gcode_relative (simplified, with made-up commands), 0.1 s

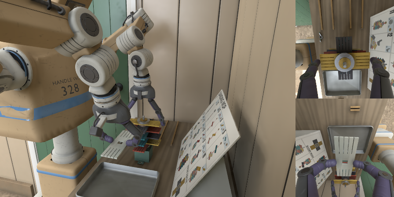R 332 -193 192, 2 34 -94, -100 6 0, 37, tips 0 -27 130, 0 27 130. L 333 37 163, 0 11 -99, 100 -1 0, 126, tips 0 75 146, 0 -73 147. Base. Camera 522 -631 465, -24 93 -29, 97 25 0

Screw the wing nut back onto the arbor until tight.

T1 G91 G1 X0.0 Y-0.4 Z-0.1 A0.0 B0.0 C0.0 S22.3
T2 G91 G1 X-5.9 Y7.3 Z7.4 A-0.4 B0.2 C0.0 S126.1
T2 M100 (index) 0.0 -3.0 -1.3
